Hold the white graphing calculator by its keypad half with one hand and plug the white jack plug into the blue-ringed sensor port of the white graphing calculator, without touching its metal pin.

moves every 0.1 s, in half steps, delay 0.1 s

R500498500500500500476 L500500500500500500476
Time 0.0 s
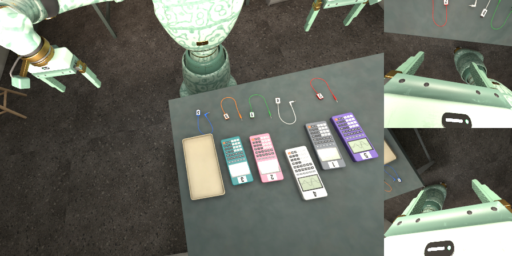C567 R401606331500600501400500497110e373576392 L596621381499600499400499496110e629596438

R504500502500498500500 L497500495500504500500
R512500504501492497500 L491498485500508500500
R516500504501490495500 L487498475500510500500
R518500503501490495500 L486498473500512500500e496492470
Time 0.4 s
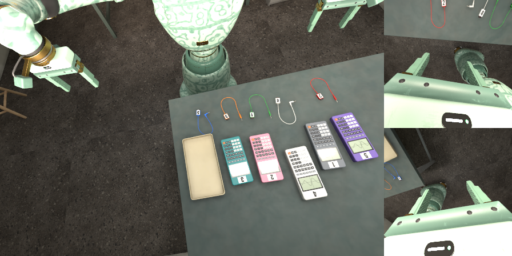C567 R402606331501600501400501493086e373576392 L595621378499600499400499500086e629597436

R518500503500488496500 L487500475500512500500e496492474
R519498505500488496500 L487498475500512500500e495496468
R524500504501488495475 L484500470500514500475e494498466
R551500504502478492500 L475498447499522498500e486494445
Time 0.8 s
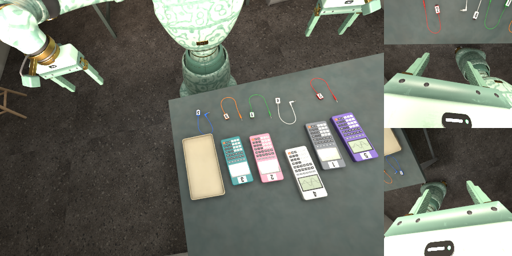C567 R406606332504600502401505485086e373577392 L592621373499600500400499509086e628596429

R580502513500468488460 L465498426499532498460e476492421
R595504515501466486476 L458500415500538500476e468490412
R596504512501464486468 L456500412500540500471e463488415
R597502514498464485500 L456498412498540501500e458478423
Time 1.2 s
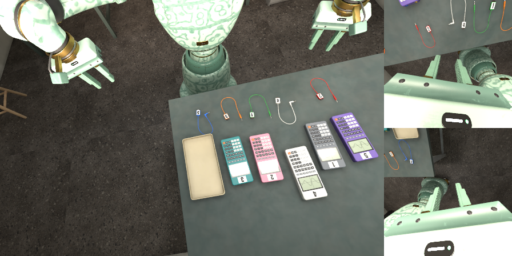C567 R423607334512599505408513464022e377578387 L585621357500600501405499532023e623594414

R598502516497464483500 L459498420498542501500e456476431
R598500516496464481500 L475498450498556501500e474486460
R598502516497464483500 L491500482498574501500e491490489
R598502516495466484500 L499500498498590501500e501496502
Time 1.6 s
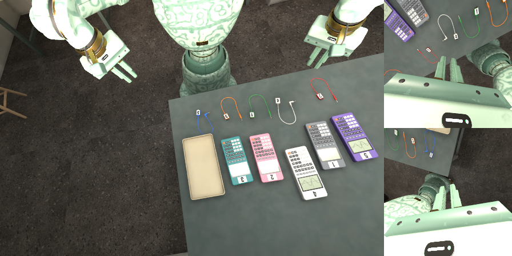C567 R444608337522597507423522440012e383581381 L578621343500600501424499565012e615590400

R598500516494466483500 L501496502498598501500
R597504514493466481500 L499500503500602500500e502510499
R598502511493466481500 L499500498500604500500e501498502
R598502516491466482500 L500498500501604502500
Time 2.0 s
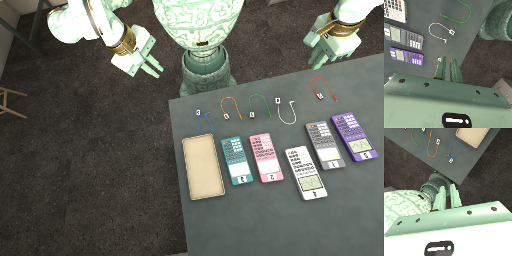C567 R465608339531594510443527422012e392585374 L578621343500600500486500599012e615590400

R597500518490466480500 L499496503501602502500e500504500
R597502514489466481500 L499500503501602502500e501498502
R596504512489466481500 L500500500500602500500e502498503
R597502514489468481500 L500498500500602500500e502498503
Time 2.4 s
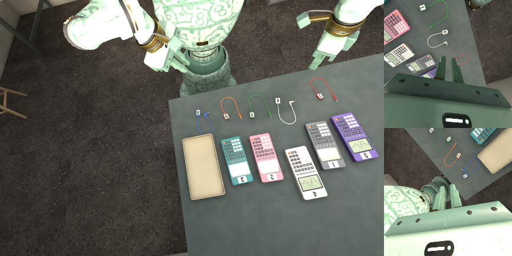C567 R485608342540591513469527409012e404589368 L578621343500600501558500581012e615590400

R597502514488470479500 L499498503500600500500
R596500512486470480500 L501498502501586502500e501500502
R594502513485468479500 L500500500501568502500
R577500512483470480500 L501500502500538500500
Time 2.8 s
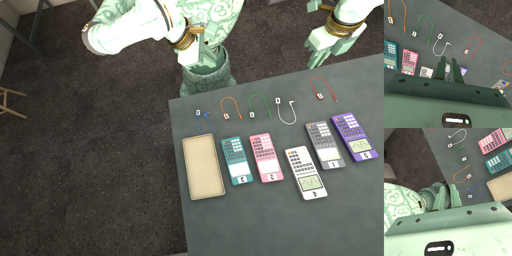C567 R506609345549586516495521402012e417592364 L578621343500600500596500527012e615590400

R556500508484474481500
R530500503490484487500 L498498501
hold
hold
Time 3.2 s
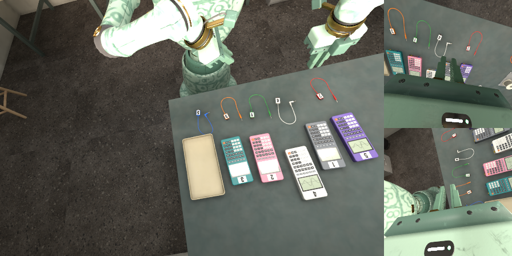C567 R516609347556581517512512401012e425595363 L578621343500600500599500516012e615591400

hold
hold
hold
L499498503
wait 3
R500502500 L501502502
R500510500e498510497 L500512500e504504502
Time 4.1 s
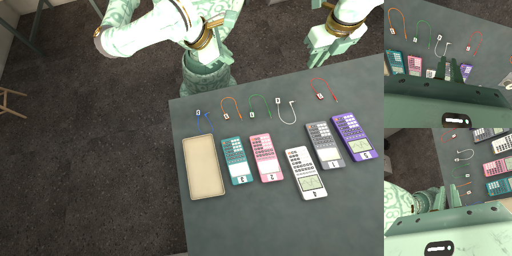C567 R516609347556581517512512401012e425595363 L578620343500600500599500516012e615590400

R500524500e497522490 L500524500e506516499
R499536498502498499500e493534485 L499536498e507532496
R501544497e492542484 L499546498501500502500e508544493
R500552500500500500500e492548484 L500552500e509550492
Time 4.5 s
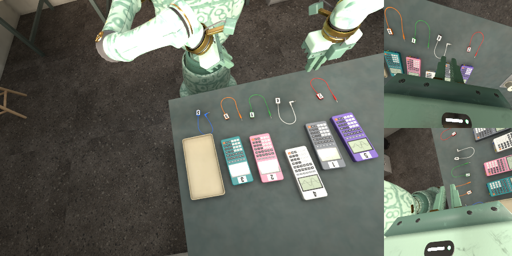C567 R516615346556581518512513402012e424600361 L578626343500600500599500516012e616594400

R498552501e492548484 L501550502e509546495
R500542500e494542483 L500542500e508540493
R500540500e496544481 L500540500e507542491
R500540500e498544480 L498540501e507542491
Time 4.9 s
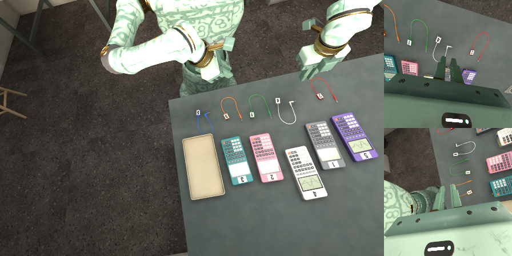C567 R516625346556581518512513402012e422610358 L578636342500600500599500516012e618604398

R500540500e496546481 L500540500e507542491
R499540503e496546481 L501540502502500499500e507544491
R499538503e496544481 L501538502e507542491
R499538503e498542480 L499540503e508542493
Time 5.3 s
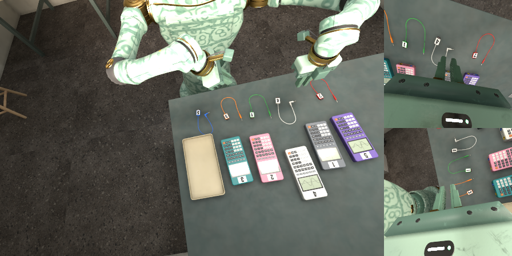C567 R516634346556581517512513402012e422620354 L578646342500600501599500517012e619614397

R499538503e498544480 L498540501e508542493
R501538502502500499500e498544480 L498538501e508542493
R501540502e498544480 L499538503e508544493
R499540503e498544480 L499540503e509544495
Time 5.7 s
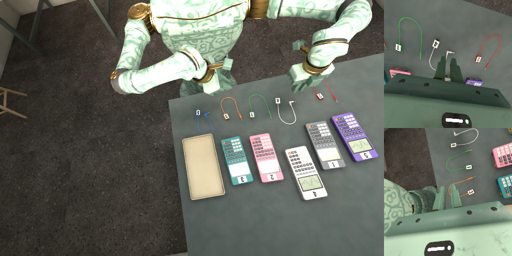C567 R516643346556581518512513402012e421629349 L578654342500600501599500516012e621623395

R499540503e499544479 L501540502e509544495
R499538503e499544479 L499538503e509546495
R499536503498500501500e501540478 L499534503498500501500e509544495
R500526504e503534477 L499524503e508538493
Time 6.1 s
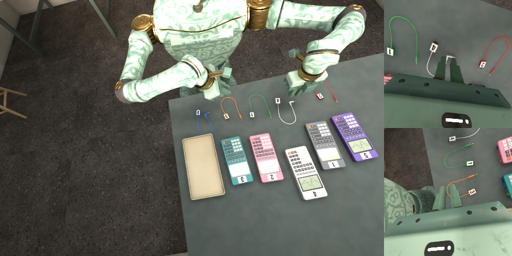C567 R516652346556581518512513402012e420639345 L578663343500600501599500516012e623632394

R500512504 L500514504e504526495
R500502504
R499496505 L500496504
L499498503
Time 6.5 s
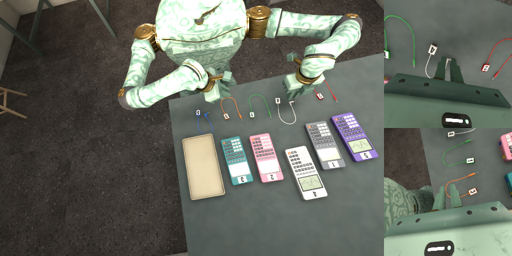C567 R516655346556581517512512402012e421643342 L578667343500600500599500516012e624638393

R500502500500500500500
R500502500
hold
L501502497
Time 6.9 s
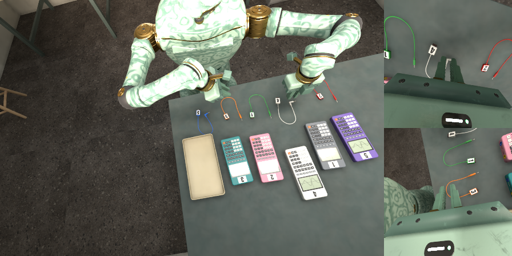C567 R516655347556581517512512402012e421643342 L578667343500600500599500516012e624637393

L502504492
L502504492500498500500e499496498
L502502492e501494502
L502502492
